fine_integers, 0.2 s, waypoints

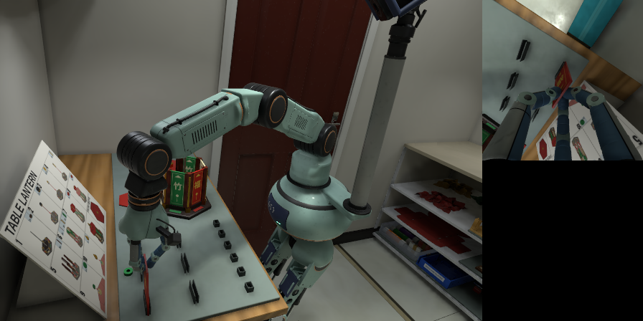R 607 306 141, 1 1 -100, 100 -1 1, 1, tips 0 -10 146, 7 4 145, -5 4 146. Base. Camera 664 823 626, -40 -82 -40, -92 38 13
60695,30586,14077,-22309,-22108,-154,58,0,-1045,14649,654,445,14544,-493,426,14598,0,0,0

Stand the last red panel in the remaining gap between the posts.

60311,29663,19077,-22312,-22110,-167,1386,0,926,13520,-1489,-883,12937,1597,-952,12819,0,-58,-7
